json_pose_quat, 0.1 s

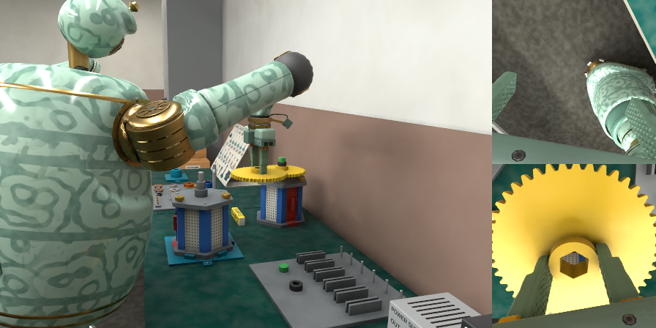R 563 -148 244, 1 0 -100, -52 -85 0, 44. L 382 398 322, -1 1 -100, 0 -100 -1, 110. Base. Camera -399 -734 487, 82 54 -20, 55 -83 1
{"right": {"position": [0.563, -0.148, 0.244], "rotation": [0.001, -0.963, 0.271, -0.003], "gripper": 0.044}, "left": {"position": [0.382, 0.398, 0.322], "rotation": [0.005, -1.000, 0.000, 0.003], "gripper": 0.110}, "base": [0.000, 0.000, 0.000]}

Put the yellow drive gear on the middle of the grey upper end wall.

{"right": {"position": [0.526, -0.105, 0.270], "rotation": [0.001, -0.966, 0.258, -0.003], "gripper": 0.034}, "left": {"position": [0.382, 0.399, 0.322], "rotation": [0.004, -1.000, 0.000, 0.002]}}
